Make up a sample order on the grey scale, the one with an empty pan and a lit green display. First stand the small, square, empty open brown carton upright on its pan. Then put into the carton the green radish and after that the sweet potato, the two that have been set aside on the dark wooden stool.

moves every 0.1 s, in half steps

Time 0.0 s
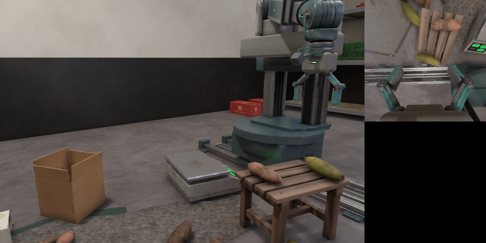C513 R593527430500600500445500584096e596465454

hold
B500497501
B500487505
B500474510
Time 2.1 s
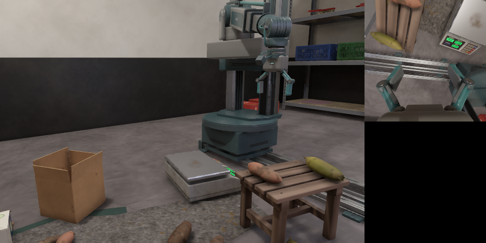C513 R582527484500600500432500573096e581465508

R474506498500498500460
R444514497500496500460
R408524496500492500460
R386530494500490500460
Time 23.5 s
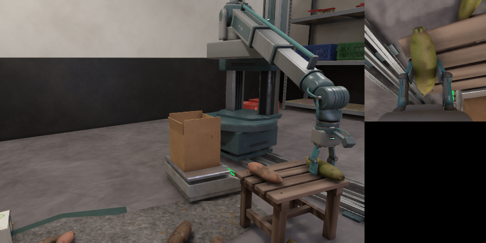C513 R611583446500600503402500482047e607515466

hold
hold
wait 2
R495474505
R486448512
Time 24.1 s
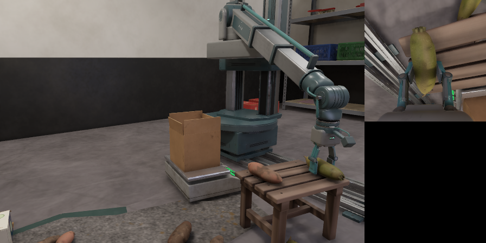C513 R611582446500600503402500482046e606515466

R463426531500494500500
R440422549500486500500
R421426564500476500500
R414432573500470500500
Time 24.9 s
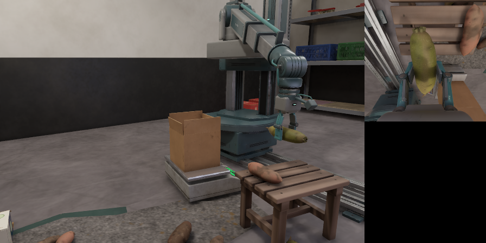C513 R588560465499600503409500458046e586494487

R405446578500466500500
R404452580500466500500
R404456580502466500500
R402460582502468502500
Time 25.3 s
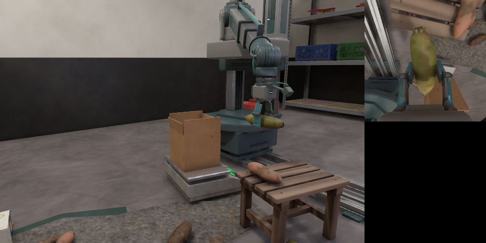C513 R572552479499600502419500441046e573486501

R400466581502468502500
R400470583500468502500
R400474583500468500500
R400478583500466500500
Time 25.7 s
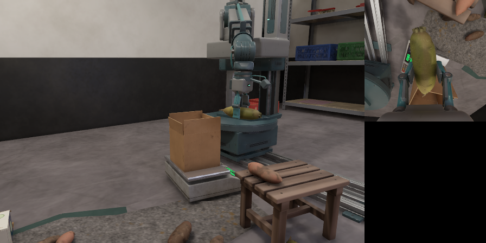C513 R553546494498600502433500426046e559481514

R400484583500466500500
R398488585500466502500
R398492585500468502500
R398496585500468502500
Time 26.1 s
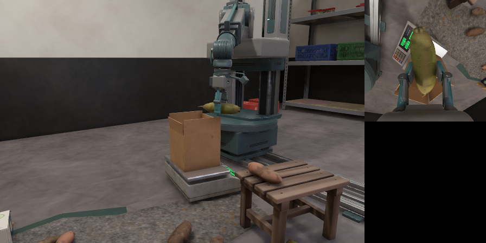C513 R536544509498600501449500414046e546478528

R398498585500468502500
R400498583502468502500
R409498575502470502500
R426500561502476500500
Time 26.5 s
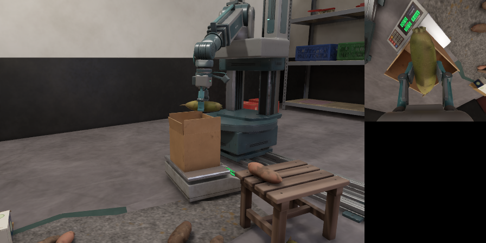C513 R520544522497600501465500406046e533477541

R453500539500484500500
hold
hold
hold
hold
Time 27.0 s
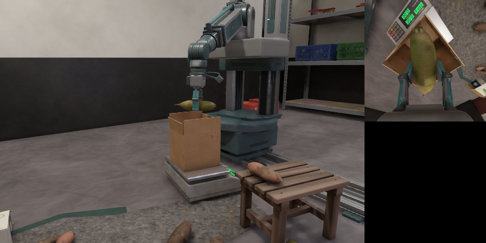C513 R515544526497600501470500405046e529477545

R498526500
R498554502
R498586502
R500602500
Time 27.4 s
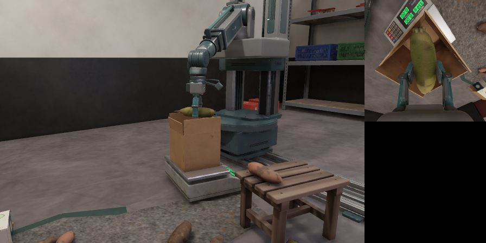C513 R515554526497600501470500405046e528483545

R500612500
R500616500
R500616500
R500614500
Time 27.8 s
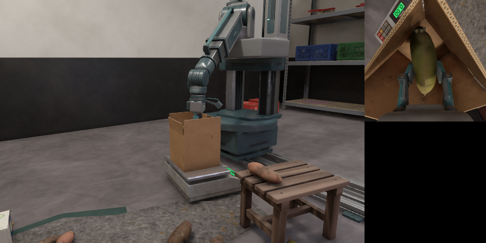C513 R515571526497600501470500405046e527500543

R500614500
R500612500
R500608500
R500598500
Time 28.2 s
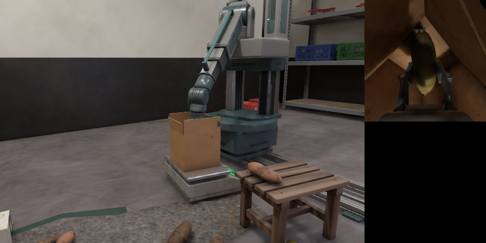C513 R515590526497600501470500405046e526517542

R500578500
R500558500
R500536500
R500522500
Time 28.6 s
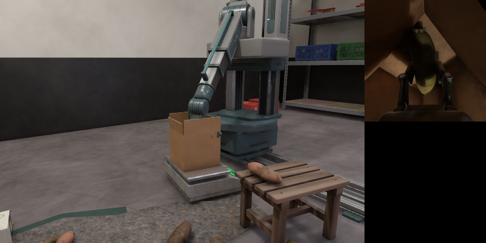C513 R515602526497600501470500405046e526528541

R500512500
R500504500
hold
hold
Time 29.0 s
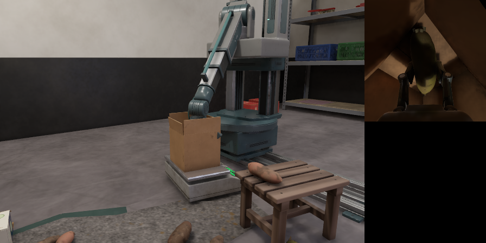C513 R515603526497600501470500405046e526529541

R500502500500500500512
hold
hold
R500500500
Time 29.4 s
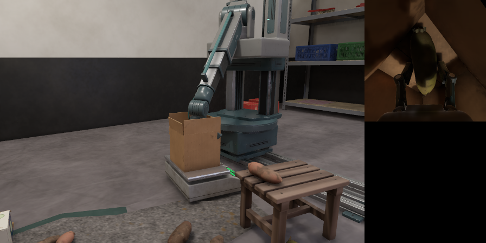C513 R515603526497600501470500405059e526529541

hold
hold
R500498500
R500496500
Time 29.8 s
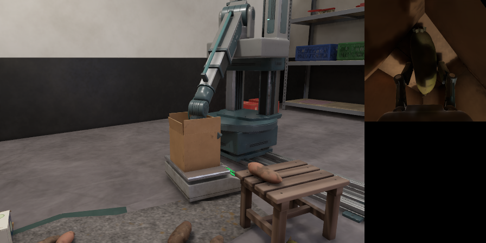C513 R515603526497600501470500405059e526529541

R500482500
R500460500
R500430500
R500402500
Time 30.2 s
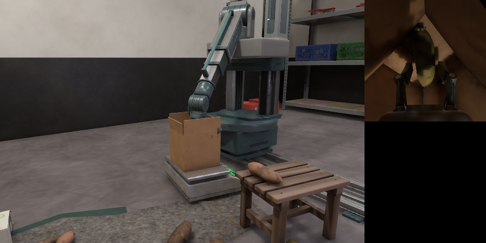C513 R515596526497600501470500405059e526524541

R500384500
R500376500
R500374500
R500374500
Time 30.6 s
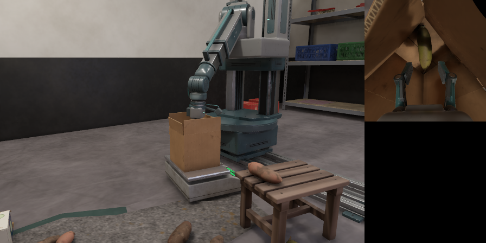C513 R515575526497600501470500405059e527506543

R500374500
R500374500
R500380500
R500392500
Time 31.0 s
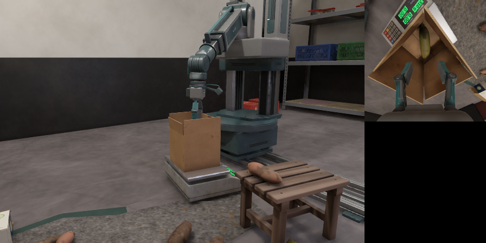C513 R515557526497600501470500405059e528488544

R500420500
R500454500
hold
hold
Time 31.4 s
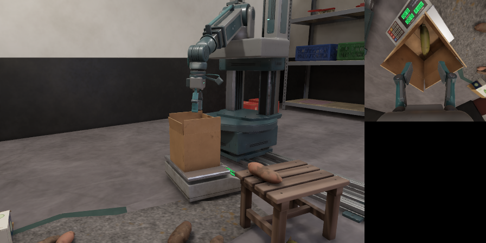C513 R515546526497600501470500405059e528479545

hold
R514500476499506496515
R528502450497514491500
R548508416494526485500
R559512396491532480500
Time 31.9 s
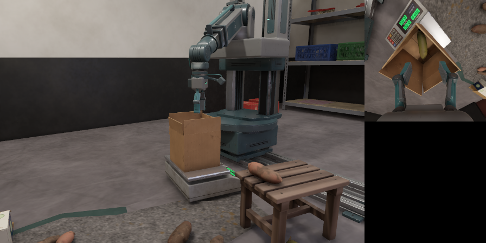C513 R518546521500600500465500406062e529480540

R567518383490538476500
R570520379488538476500
R570524379485538477500
R570526379483538477500
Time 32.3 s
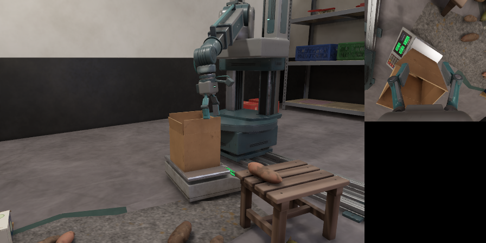C513 R530550500512599492444500417074e532484526

R570528379483540479500
R568528379483540479500
R568530379481540481500
R568530377478538482500
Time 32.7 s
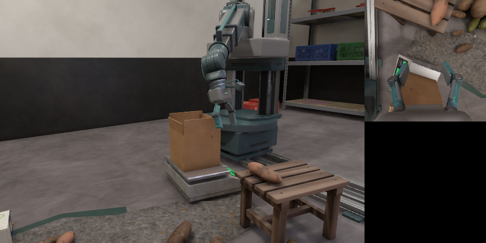C513 R541554479520596479427500432074e537490513

R568530377478538482500
R565530381478538484500
R557526396480534487500
R548522414481528489500
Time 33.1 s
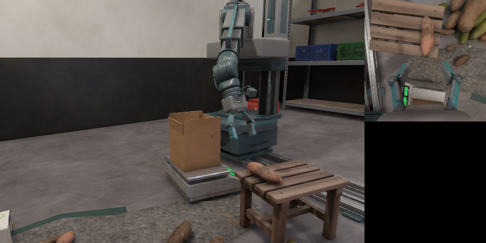C513 R552559460522590463414500449074e545497503

R529514446487518494500
R515506472
hold
hold
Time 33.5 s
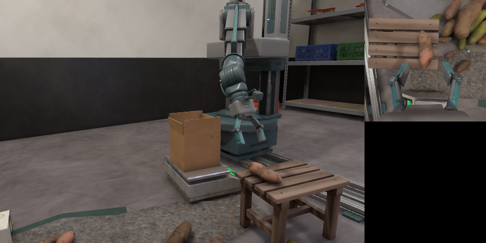C513 R556561453521587457410500456074e548500499

hold
R506524487500500500496
R512548474
R519576458500502500500
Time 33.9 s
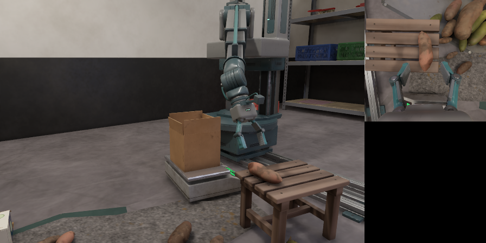C513 R557564451521587456410500456070e549503498

R521586455
R521584457
R518572464
R514556474
